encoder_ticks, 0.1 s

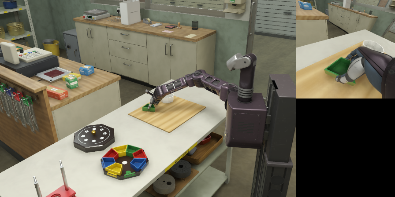R joints 92 57 -118 67 53 -57 135, 597 -501 43, 48 2 -87, -3 -100 -4, 36, tips 13 6 105, 13 73 106, 5 37 60, -8 34 53, -18 33 48. Torso joints 592. Base. Camera 220 1241 1013, 19 -87 -46, -98 -19 -5
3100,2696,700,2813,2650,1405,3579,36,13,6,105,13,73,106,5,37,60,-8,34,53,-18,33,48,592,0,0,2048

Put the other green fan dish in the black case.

3128,2709,710,2836,2654,1376,3559,21,14,25,103,14,54,104,5,37,57,-8,34,52,-17,33,47,592,0,0,2048
